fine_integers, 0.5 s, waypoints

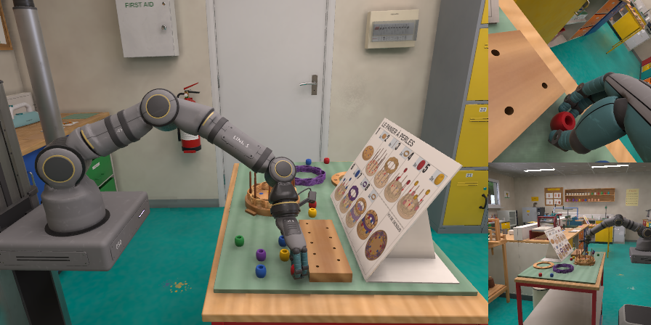R 599 -94 28, 0 0 -100, 18 -98 0, 22, tips 13 23 105, 20 57 105, 6 57 105. Base. Camera 539 -707 495, -7 94 -33, 100 6 -3
59918,-9435,2767,-31257,-2841,-23,2152,1285,2278,10477,2038,5727,10493,573,5654,10537,0,0,0

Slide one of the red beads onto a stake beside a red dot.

59922,-9437,2772,-31256,-2842,-23,340,1330,3100,10360,1998,5350,10519,537,5179,10481,3,-8,1
